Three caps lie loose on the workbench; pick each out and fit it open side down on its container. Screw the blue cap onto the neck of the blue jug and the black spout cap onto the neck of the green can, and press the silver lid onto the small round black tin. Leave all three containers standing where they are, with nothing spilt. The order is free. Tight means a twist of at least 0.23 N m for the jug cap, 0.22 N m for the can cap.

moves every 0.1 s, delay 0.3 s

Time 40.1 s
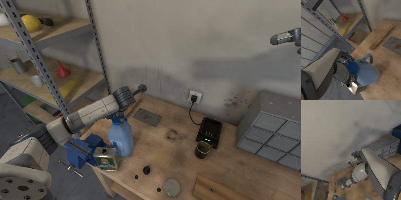C542 R564523315448551569584514553096t515488623i521606624m504606625r487607622l472604602e607539235 L464625357500600500574500433042t515484625i524427626m506428626r490459566l478461560e427584300

Lt503467490i498518496m499516494r500500497
Lr500500497l501500497
hold
Lr500500497l500500498
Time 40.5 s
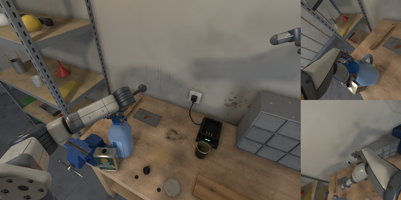C542 R564523315448551569584514553096t515488623i521606624m504606625r487607622l472604602e607539235 L464625357500600500574500433038t515480624i524427625m506428625r490459562l479461557e427584300

Ll500500498
hold
Lr499499498l500499498
hold
hold
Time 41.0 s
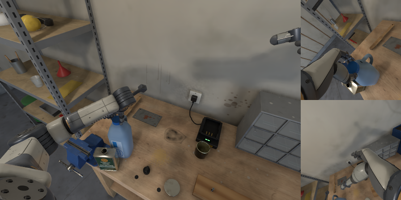C542 R564523315448551569584514553096t515488623i521606624m504606625r487607622l472604602e607539235 L464625357500600500574500433038t515481624i524427625m505428625r490459558l479460553e427584300

Lr500499499l500499499
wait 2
L500501500r500499499l500499499
L500503500
L500505500
L500506500
L500506500499507500500
L500506500499516500500e485490495
L500506499499525500500
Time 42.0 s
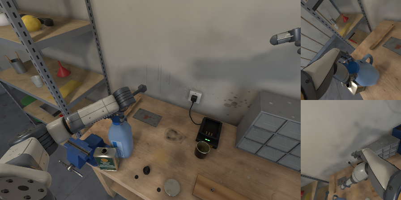C542 R564523315448551569584514553096t515488623i521606624m504606625r487607622l472604602e607539236 L464625358500600501574500433037t515481624i524428625m505429625r490457556l478458551e427584300

L501506499499532500500
L501505499499534500500
L501505498499535500500
L501505498499535499500
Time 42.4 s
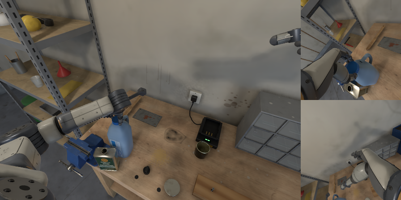C542 R564523315448551569584514553096t515488623i521606624m504606625r487607622l472604602e607539235 L464625358500600501548501412037t515481624i524428625m505429625r490457556l478458551e419578297

L501504498499533499500
L501504498499528500500
L500504499499522500500
L499504499499512500500
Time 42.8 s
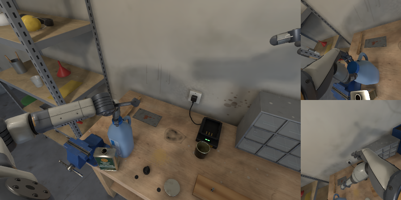C542 R564523315448551569584514553096t515488623i521606624m504606625r487607622l472604602e607539235 L464625358500600501506501400037t515481624i524428625m505429625r490457556l478458551e409565292

hold
hold
L499506498
L499508498
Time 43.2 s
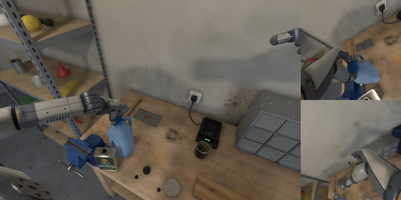C542 R564523315448551569584514553096t515488623i521606624m504606625r487607622l472604602e607539235 L464626358500600501480501402037t516481624i524428625m505429625r490457556l478458551e407561291

hold
L499508498498502500500t501468490i498518495m501515496
L499508498498508500500
L499508498499516501500
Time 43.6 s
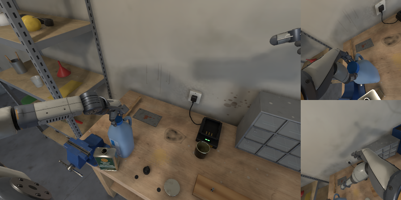C542 R564523315448551569584514553096t515488623i521606624m504606625r487607622l472604602e607539236 L464626358500600501480501402037t516480624i524428625m505429625r490457556l478458551e407561291

L498508498499523501500
L498508498498528501500
L498508498498529501500
L497508498499529501500
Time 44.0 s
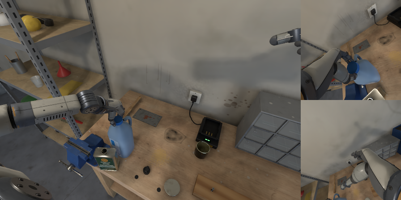C542 R564523315448551569584514553096t515488623i521606624m504606625r487607622l472604602e607539236 L464626358500600501459501409037t514481624i524428625m507429625r490457556l478458551e406558291

L497508499499530501500
L497508499499531501500
L498507499499533500500t503467490m499515495
L498507500499535500500
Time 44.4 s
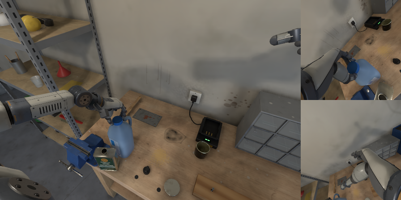C542 R564523315448551569584514553096t515488623i521606624m504606625r487607622l472604602e607539236 L464626358500600500421500438037t514481624i524428625m507429625r490457556l478458551e407559292

L499507499499534501500
L500507499499528501500
L500507499499520500500
L500507499500511500500
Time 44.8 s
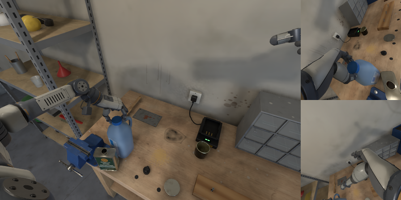C542 R564523315448551569584514553096t515488623i521606624m504606625r487607622l472604602e607539236 L464626358500600500402500482037t515481624i524428625m506429625r490457556l478458551e413568296

hold
L500507499499501501500
hold
hold
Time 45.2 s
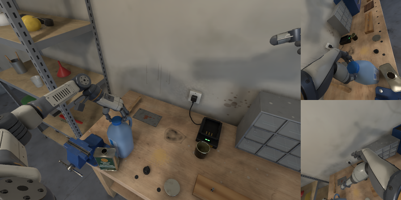C542 R564523315448551569584514553096t515488623i521606624m504606625r487607622l472604602e607539236 L464626358501600501400501495037t515481624i524428625m506429625r490457556l478458551e417571299

L500505499
L500503499
L500500499
L500498499
L500496500
L500495500
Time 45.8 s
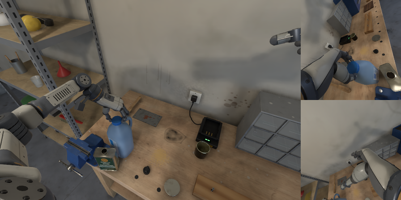C542 R564523315448551569584514553096t515488623i521606624m504606625r487607622l472604602e607539235 L464626357500600500400500496037t515481624i523428625m506429625r490457556l478458551e417571298

L500494500
L500495500
L500496500
L500498500
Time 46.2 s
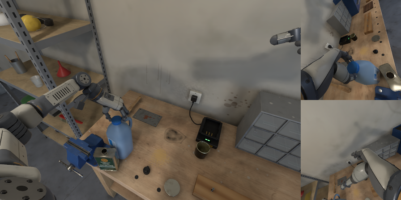C542 R564523315448551569584514553096t515488623i521606624m504606625r487607622l472604602e607539235 L464624357500600500400500496037t514481624i524428625m506429625r490457556l478458551e416570298

hold
hold
hold
hold
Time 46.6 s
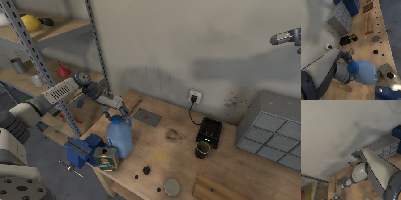C542 R564523315448551569584514553096t515488623i521606624m504606625r487607622l472604602e607539235 L464623357500600500400500496037t514481624i524428625m506429625r490457556l478458551e416570298

Lt504467490
hold
hold
hold
